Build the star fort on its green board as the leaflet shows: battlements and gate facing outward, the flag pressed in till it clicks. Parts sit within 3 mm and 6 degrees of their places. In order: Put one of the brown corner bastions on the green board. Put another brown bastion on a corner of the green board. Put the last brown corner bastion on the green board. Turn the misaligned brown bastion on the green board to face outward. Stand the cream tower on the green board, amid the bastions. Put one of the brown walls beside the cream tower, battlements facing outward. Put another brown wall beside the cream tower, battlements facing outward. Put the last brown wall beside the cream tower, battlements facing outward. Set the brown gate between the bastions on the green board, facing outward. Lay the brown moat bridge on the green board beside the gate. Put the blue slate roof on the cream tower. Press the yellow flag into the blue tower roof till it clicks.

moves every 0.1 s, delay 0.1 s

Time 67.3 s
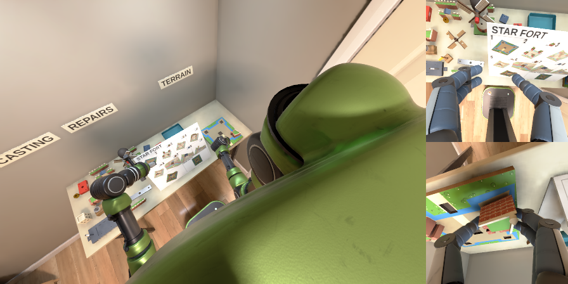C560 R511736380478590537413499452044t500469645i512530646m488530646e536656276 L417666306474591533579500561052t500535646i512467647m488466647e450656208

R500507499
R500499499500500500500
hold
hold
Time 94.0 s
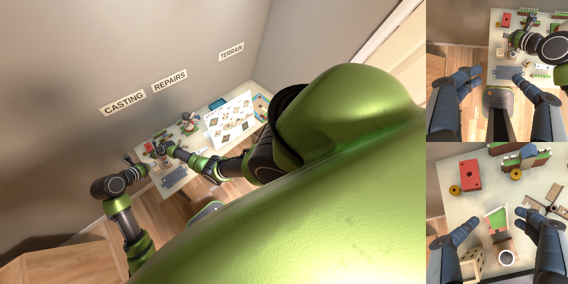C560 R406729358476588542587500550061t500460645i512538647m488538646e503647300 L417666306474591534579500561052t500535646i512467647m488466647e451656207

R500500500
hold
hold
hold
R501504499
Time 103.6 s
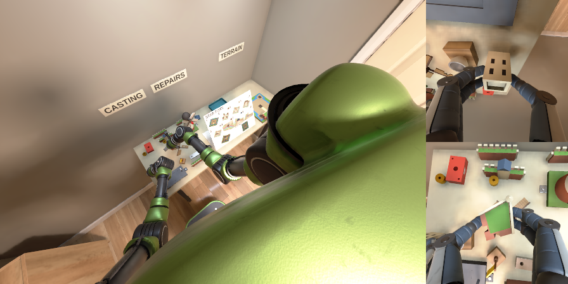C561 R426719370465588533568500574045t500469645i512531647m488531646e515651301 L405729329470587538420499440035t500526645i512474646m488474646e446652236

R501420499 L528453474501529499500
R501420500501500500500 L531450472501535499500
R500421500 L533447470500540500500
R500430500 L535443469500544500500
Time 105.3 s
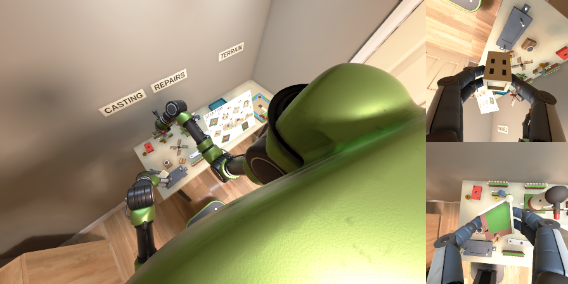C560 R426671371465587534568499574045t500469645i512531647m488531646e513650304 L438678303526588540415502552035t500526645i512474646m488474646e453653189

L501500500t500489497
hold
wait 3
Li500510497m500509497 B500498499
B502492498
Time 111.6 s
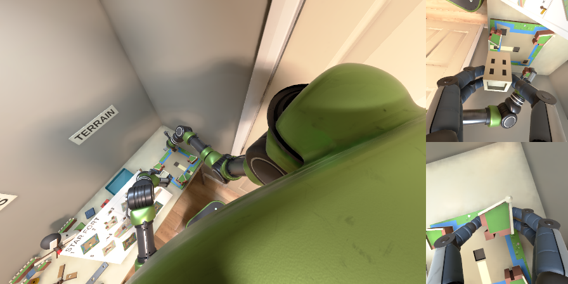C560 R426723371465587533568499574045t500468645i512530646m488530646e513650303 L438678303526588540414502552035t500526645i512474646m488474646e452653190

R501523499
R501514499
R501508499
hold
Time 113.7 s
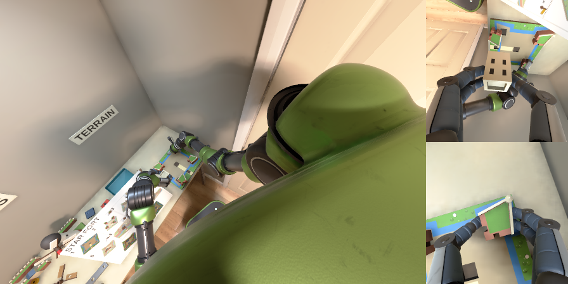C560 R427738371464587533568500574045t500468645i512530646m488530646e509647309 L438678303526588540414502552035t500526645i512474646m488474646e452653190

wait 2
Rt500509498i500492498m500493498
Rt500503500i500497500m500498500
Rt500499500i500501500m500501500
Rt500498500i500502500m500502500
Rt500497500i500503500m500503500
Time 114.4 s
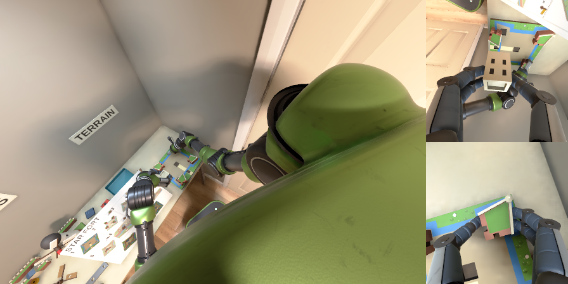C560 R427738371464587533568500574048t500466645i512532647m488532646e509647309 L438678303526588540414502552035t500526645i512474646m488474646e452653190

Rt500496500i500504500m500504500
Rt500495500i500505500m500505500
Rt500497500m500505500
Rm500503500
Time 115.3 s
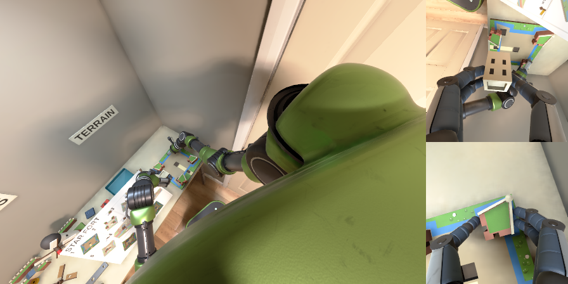C560 R427737371464587533568500574058t500462645i512537647m488537646e510648308 L436677303524588541413501548035t500526645i512474646m488474646e452654191

R503470494 L458473504497465502500
R506469485498502498500 L457472504496464502500
R510473475495504496500t500498500i500502500m500502500 L461475504496469502500
R513481463492507492500 L473483502497479502500
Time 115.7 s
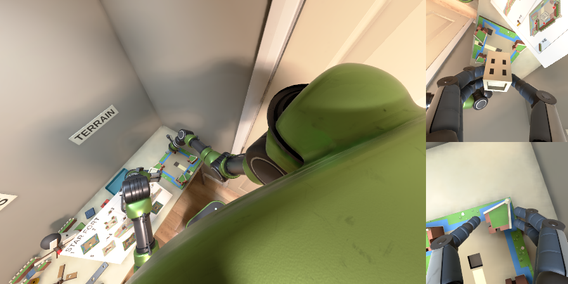C560 R428728368466588532568500573058t500462645i512537647m488537646e515651301 L422669305507590544401501514035t500526645i512474646m488474646e451655202

R516488454489509489500 L486491501
R519493446486511487500
R521495441483513486500 L500499499500499500500
R522496438481514485500
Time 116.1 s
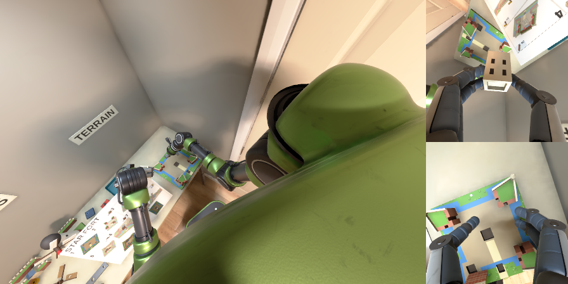C560 R433724353480595523576500565062t500460645i512539646m488539646e521654292 L417666305500591542400500500035t500526645i512474646m488474646e450656206

R523497435480514486500 L501499499
R525497433483511488500
R526498432487508492500
R524498438493505495500
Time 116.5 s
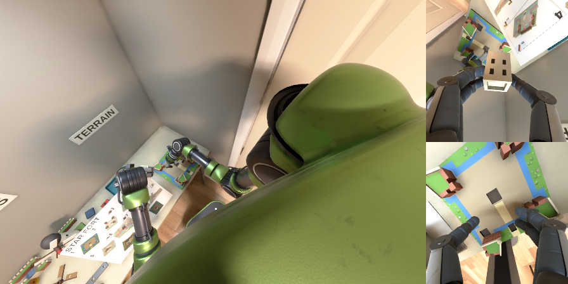C560 R441723331497600505584500554062t500460645i512539646m488539646e528655285 L417666305500591542400500500035t500526645i512474646m488474646e450656207

R521501447
R514505463
R509509477499500500500
R504509489
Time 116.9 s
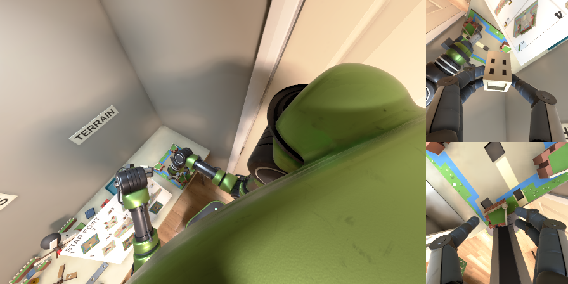C560 R447724316500600501586500551062t500460645i512539646m488539646e535656280 L417666306500591543400500500035t500526645i512474646m488474646e449656207

R502507495
hold
hold
R501500499
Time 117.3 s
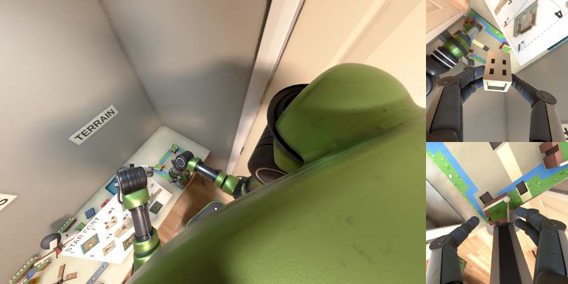C560 R448726313500600500586500551062t500460645i512539646m488539646e537656278 L416666306500591542400500500035t500526645i512474646m488474646e450656207

hold
hold
hold
hold
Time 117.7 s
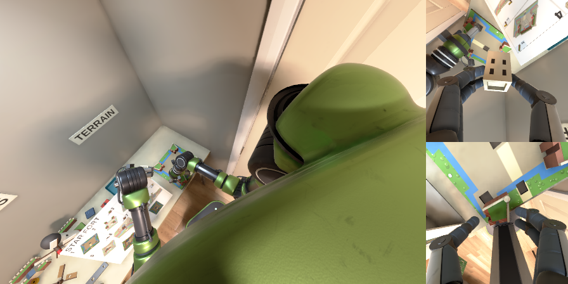C560 R448726313500600500586500551062t500460645i512539646m488539646e537656279 L417666306500591542400500500035t500526645i512474646m488474646e450656207

hold
hold
L500499500
hold
hold
L501500499
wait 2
R500504499 Lm500511497
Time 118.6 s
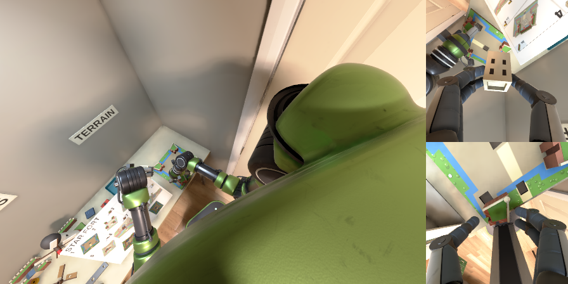C560 R448726313500600500586500551062t500460645i512539646m488539646e537656279 L416666306500591542400500500035t500526645i512474646m488474646e450656207

R500509499
R500514499
R500516500
R500517500
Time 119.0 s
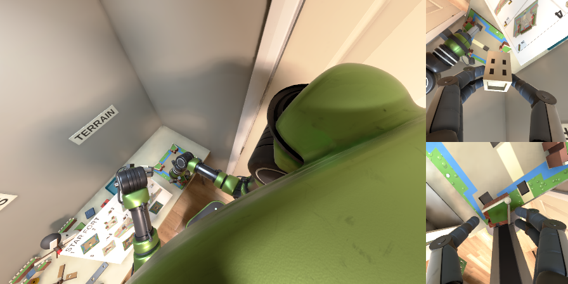C560 R448730313500600500586500551062t500460645i512539646m488539646e536656279 L416666306500591542400500500035t500526645i512474646m488474646e450656207

R500516500
R501513499
R501509499t500504500i500496500m500496500
R501505499t500510500i500495500m500490500
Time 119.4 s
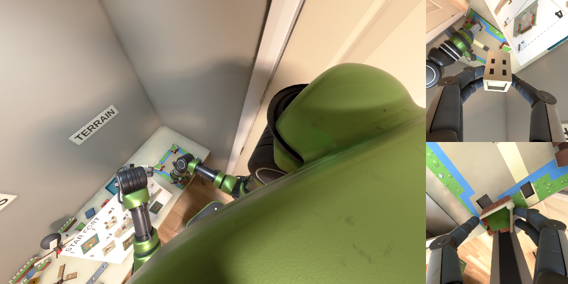C560 R448735313500600500586500551062t500460645i512539646m488539646e535656280 L416666306500591542400500500035t500526645i512474646m488474646e450656207

Rt500505500i500495500m500495500
Rt500505500i500495500m500495500
Rt500504500i500495500m500496500
Ri500495500
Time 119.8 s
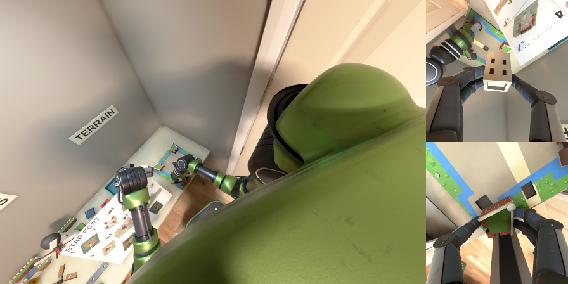C560 R448736313500600500586500551050t500467645i512534647m488533646e535656280 L416666306500591542400500500035t500526645i512474646m488474646e450656207

Rt500505499
Rt500511497i500493498m500492498
Rt500515496i500490498m500489498
hold
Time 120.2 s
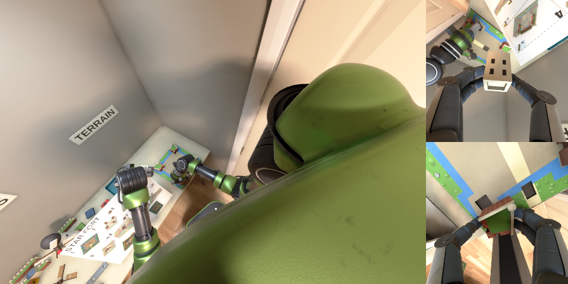C560 R448736313500600500586500551045t500469645i512532646m488531646e535656280 L416666306500591542400500500035t500526645i512474646m488474646e450656207

Rt500514497i500488498m500487498
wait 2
R500493499501495499500t500513497i500489498m500489497 L500502512504503496500
R500487499503489499500i500490498 L498506526508506492500
R499486500506478499500t500512498m500490498 L489512542511510491500
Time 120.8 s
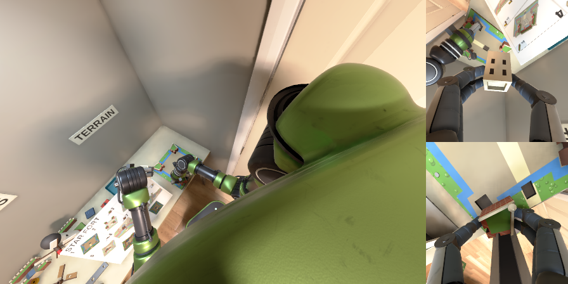C560 R448735313500600500585500553045t500469645i512531647m488531647e534656280 L416667308503590544400502502035t500526645i512474646m488474646e449656208

R498490500508467498500 L477517550511512492500
R497494500509459498500 L462521549507512498500
R497496500509456498500 L452523543502511503500
R497496499509455498500i500491498 L451521534498509507500
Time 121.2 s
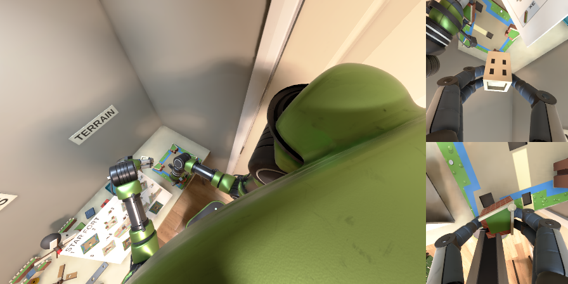C560 R447732313500600510560492580045t500469645i512531647m488531647e531656282 L409672324516584551402509515035t500526645i512474646m488474646e445655219

R498496499509455498500t500511497 L457516525497508508500
R498496499509455498500 L472509515497505506500
R499497499508455498500m500491498 L486504506
R498497500507455497500 L495501501
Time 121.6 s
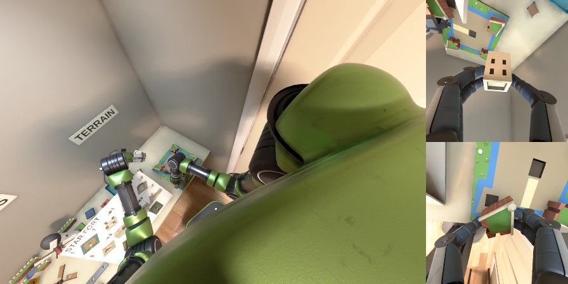C560 R447731313494598519512482598045t500469645i512531647m488531647e528655283 L396678331514587547403503524035t500526645i512474646m488474646e441654227

R498497500506454497500 L499500499500500501500
R497498501505454496500t500512498m500490498
R497498501505454496500
R497499501504455496500
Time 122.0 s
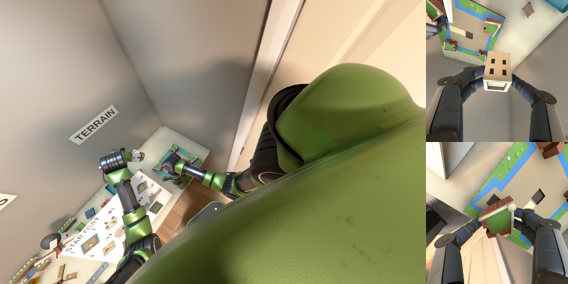C560 R445730314487597521461475589045t500469645i512531647m488531647e523655285 L395678332513587547403502524035t500526645i512474646m488474646e441654227

R498500500504454496500
R497500500503454496500
R498500500503454495500
R497500500502454495500
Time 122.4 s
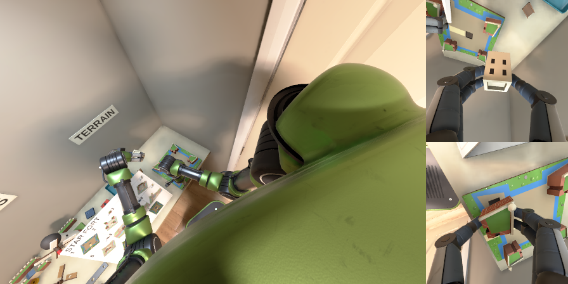C560 R444730314481597517421475556045t500469645i512531647m488531647e520654285 L395678332513587547403502524035t500526645i512474646m488474646e441654227

R497500501502454494500t500511497
R497500501501455493500
R497500500501455492500t500510498m500491498
R497499500501455492500
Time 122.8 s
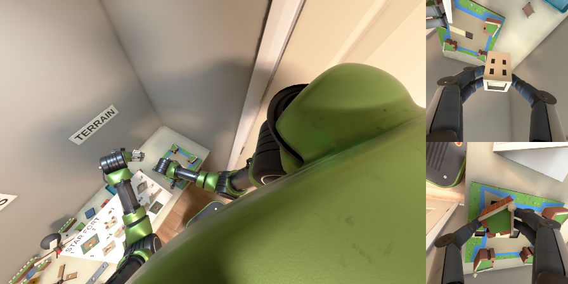C560 R443731315481598508402480508045t500469645i512531647m488531647e516654285 L395678332513587547403502524035t500526645i512474646m488474646e441654227

R496499500501454492500t500511498m500490498
R497499500501454491500
R497499500501456490500
R497498500501461490500
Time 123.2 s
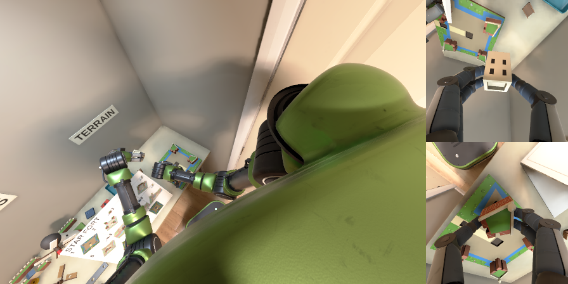C560 R442731315488599501410490457045t500469645i512531647m488531647e513653285 L395678332513587547403502524035t500526645i512474646m488474646e441654227

R498499500500467492500
R499503500500477494500
R501508500500486496500
R501510500
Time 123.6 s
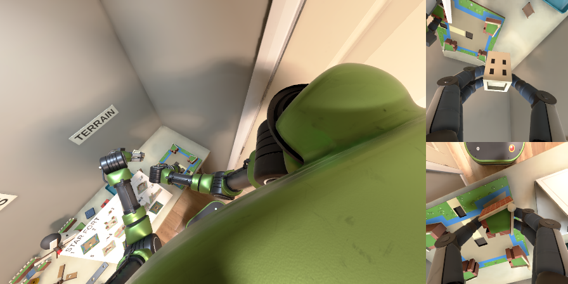C560 R441731315498600498430497428045t500469645i512531647m488531647e511653285 L395678332513587547403502524035t500526645i512474646m488474646e441654227

R501508499
hold
R500502499
hold
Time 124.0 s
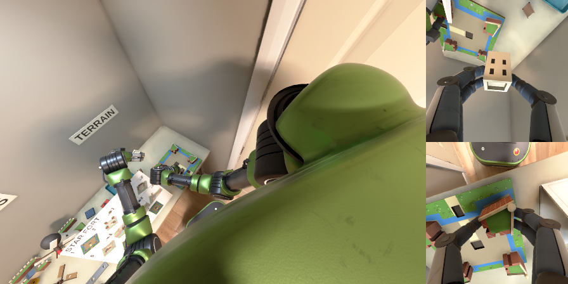C560 R441734315499600498433498426045t500469645i512531647m488531647e511652285 L395678332513587547403502524035t500526645i512474646m488474646e441654227

hold
R501499500
hold
hold
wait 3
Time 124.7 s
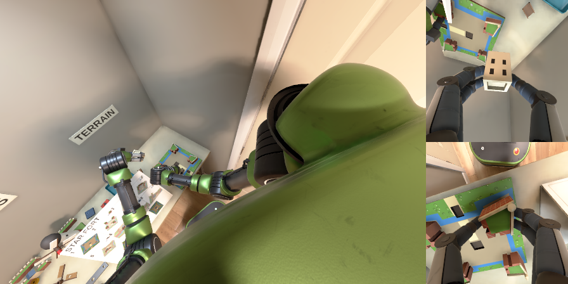C560 R441734315499600498433498426045t500469645i512531647m488531647e511652285 L395678332513587547403502524035t500526645i512474646m488474646e441654227

L502499500
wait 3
L501499499
R501501499
R500502498501500500500
R500504498
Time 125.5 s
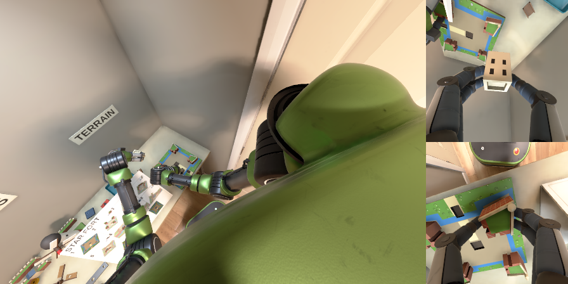C560 R441734315499600498433498426045t500469645i512531647m488531647e510652285 L395678332513587547403502524035t500526645i512474646m488474646e441654227

R500505499
R501506499
R501507499
R501507499
